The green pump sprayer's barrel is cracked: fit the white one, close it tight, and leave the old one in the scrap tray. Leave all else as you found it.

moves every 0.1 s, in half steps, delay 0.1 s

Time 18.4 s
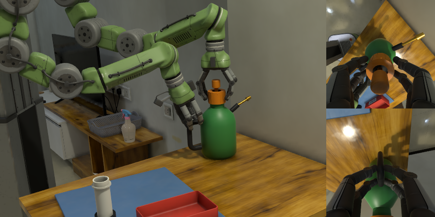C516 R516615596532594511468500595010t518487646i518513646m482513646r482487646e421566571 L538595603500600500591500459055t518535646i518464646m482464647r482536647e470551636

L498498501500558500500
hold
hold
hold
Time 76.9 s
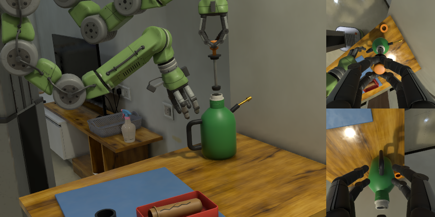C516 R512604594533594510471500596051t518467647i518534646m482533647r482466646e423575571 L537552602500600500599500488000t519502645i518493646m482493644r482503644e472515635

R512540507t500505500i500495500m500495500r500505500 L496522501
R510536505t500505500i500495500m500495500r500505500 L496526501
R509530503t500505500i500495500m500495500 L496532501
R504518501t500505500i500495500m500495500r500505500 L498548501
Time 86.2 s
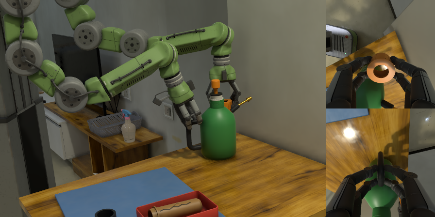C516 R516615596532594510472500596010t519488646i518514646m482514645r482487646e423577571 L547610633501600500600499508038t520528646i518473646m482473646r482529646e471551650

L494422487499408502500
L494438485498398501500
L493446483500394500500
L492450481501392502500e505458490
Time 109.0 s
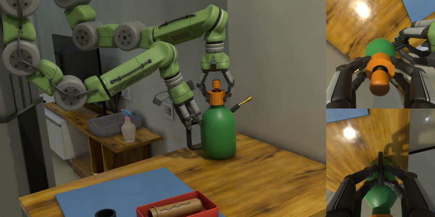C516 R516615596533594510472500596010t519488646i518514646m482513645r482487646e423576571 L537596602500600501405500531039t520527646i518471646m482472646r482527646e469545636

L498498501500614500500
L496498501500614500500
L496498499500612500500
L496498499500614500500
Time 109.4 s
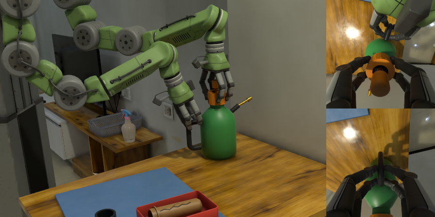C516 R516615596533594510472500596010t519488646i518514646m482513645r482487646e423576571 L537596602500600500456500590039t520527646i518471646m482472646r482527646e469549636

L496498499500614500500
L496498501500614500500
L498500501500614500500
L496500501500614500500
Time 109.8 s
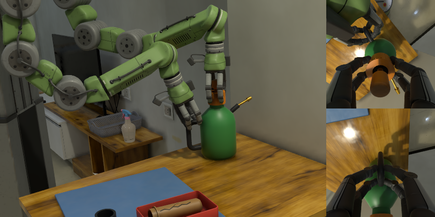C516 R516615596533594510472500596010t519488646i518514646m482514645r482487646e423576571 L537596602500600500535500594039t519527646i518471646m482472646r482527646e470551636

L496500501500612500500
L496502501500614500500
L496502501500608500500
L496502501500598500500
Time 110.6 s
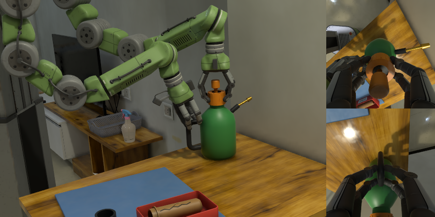C516 R516615596533594510472500596010t519488646i518514646m482514645r482487646e423576571 L537596602500600500598500480039t520527646i518471646m482473646r482527646e471556635

L497502503500536500500i501537484m501536484r501464485
L497502503500534500500i501537484m501536484r501464485
Rr500532482 L497502503500536500500i501537484m501536484r501464484
R498500501500500500500 L497504503500536500500t498474490i501537484m501536484r501464484
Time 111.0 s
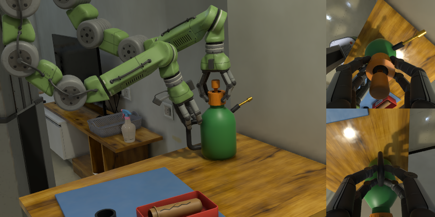C516 R516615596533594510472500596010t519488646i518514646m482513645r482487646e423576571 L537596602500600500589500454039t520527646i518471646m482473646r482527646e471556635

L497504503502532499500i501538484m501536484r501464484
L497504505502522501500i501538484m501536485r501464485
R499500498 L497504505501516502500i501537484m501536485r501464485
L497504505500514500500i502537484m502536485r502464485
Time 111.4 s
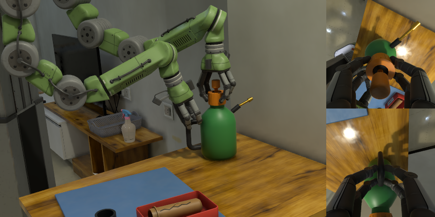C516 R515615596533594509473500596010t519489646i518514646m482513645r482487646e423576571 L537596602500600500578500438039t519527646i518472646m482473646r482527646e471557635

L497504505502516499500i502537484m502536484r502464484
L495504506502516501500i502537484m502536484r502464484
R498500501500500500500 L498498501500500500500i502537484m502536484r502464484
Li502537484m502535485r502464484
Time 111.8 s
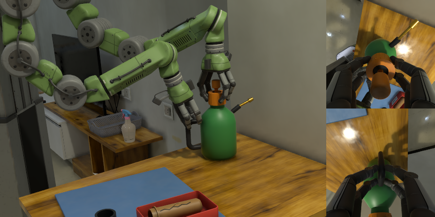C516 R515615597533594510473499596010t519490645i518516646m482514646r482487646e423576571 L537596602500600499573499432039t520527646i518472646m482473646r482527646e471557635

Li502537484m502536485r502464484
Li502537484m502536485r502464485
Li502537484m502536484r502464484
Rt499521489i500464479m500468482r500531484 Lt499475490i502536485m502534485r502466485
Rt500510495i500481492m500484493r500516493 Lt499488496i501518495m501517495r501482495
Rt500499500i500499500m500500501r500501500 Lt500501500i500500501m500500501r500500501
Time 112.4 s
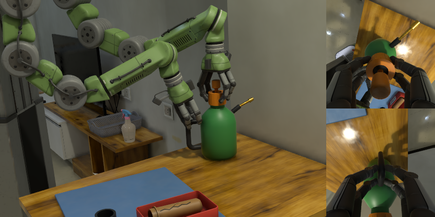C516 R516615597533594510474499596010t519489645i518516646m482514646r482487646e423576571 L537596601500600499575499434040t520527646i518471646m482473646r482527646e471557635

Ri500501500m500501500r500499500 Li500499500m500499500r500501500
Rt500499500i500501500m500501500r500499500 Lt500501500i500499500m500499500r500501500
Rt500498500i500501500m500501499r500498500 Lt500501500i500499500m500498500r500501500
Rt500497500i500502500m500502500r500497500 Lt500503500i500497500m500497500r500502500
Rt500489501i500509500m500510500r500490500 Lt499510500i500491500m500490500r500509500
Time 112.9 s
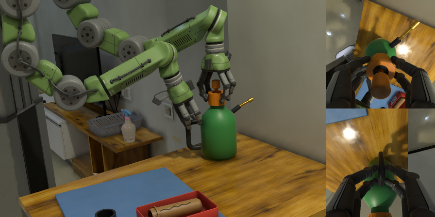C516 R515615596533594510473499596015t519487646i518519647m482516646r482485647e423576571 L537596601500600499575499434044t520530646i518469647m482470647r482530647e471557635

Rt500484501i500513500m500515501r500485500 Lt499516500i500486500m500483500r500516500
Rt499481500i500517499m500519500r500482500 Lt499513500m500486500r500518499
Rt499485500i500513500m500514500r500485500 Lm500492500r500509500
R498498501 Lr500502500
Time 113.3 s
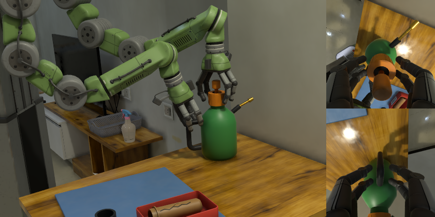C516 R516615596532594510473499596042t519471647i518530647m482529647r482471647e423576571 L537596602500600499575499433070t519544646i518458647m482457647r482544647e471557635

Rt500496500
Ri500501500
hold
R494486500 L498484501
R487466498 L498460501
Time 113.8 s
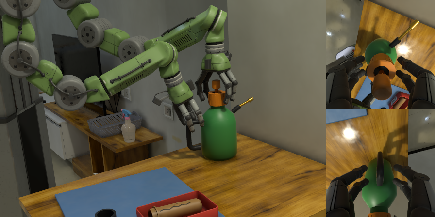C516 R516615596532594510473499596059t518462646i518538647m482537647r482462647e423576571 L537596602500600499575499433074t519546646i518455647m482454647r482546647e471557635

R480442489 L498432501
R475424480 L496408501
R481424464 L483402507
R490436445 L465408517502500501500
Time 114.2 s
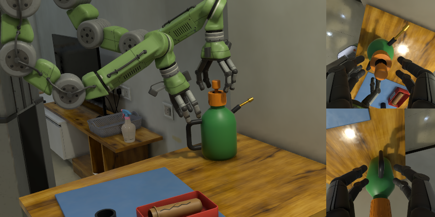C516 R512605594533594510473499596059t518462646i518538647m482537647r482462647e422574571 L538584602501600499575499433075t519546646i518455647m482454647r482546647e472549634

R497454442 L454436522
R501470454 L456462521
R502484472e509496495 L469486515e470470517
R501492489 L486496508
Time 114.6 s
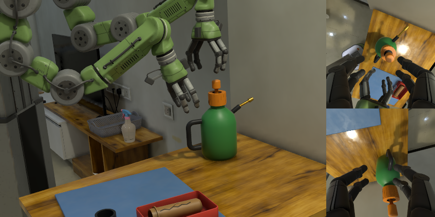C516 R511594584533594510473499596059t518462646i518538647m482537647r482462647e423571568 L530571605500600500575500433075t519546646i518455647m482454647r482546647e465536638

L497498503
R498502501
hold
hold
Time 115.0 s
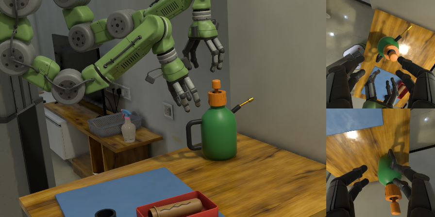C516 R512594582532594510473499596059t518462646i518538647m482537647r482462647e424571568 L528570606500600500575500433075t519546646i518455647m482454647r482546647e463533639

hold
hold
hold
hold
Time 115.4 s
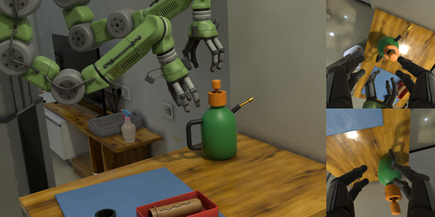C516 R512594582533594510473499596059t518462646i518538647m482537647r482462647e424571568 L528570606500600500575500433075t519546646i518455647m482454647r482546647e463533639

hold
hold
hold
hold
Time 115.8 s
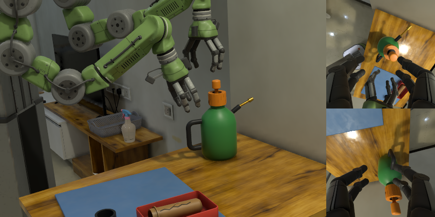C516 R512594582532594510473499596059t518462646i518538647m482537647r482462647e424571568 L528570606500600500575500433075t519546646i518455647m482454647r482546647e463533639

hold
hold
hold
hold
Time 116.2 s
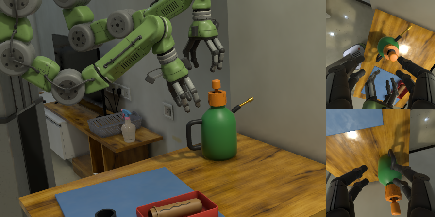C516 R512594582532594510473499596059t518462646i518538647m482537647r482462647e424571568 L528570606500600500575500433075t519546646i518455647m482454647r482546647e463533639

done
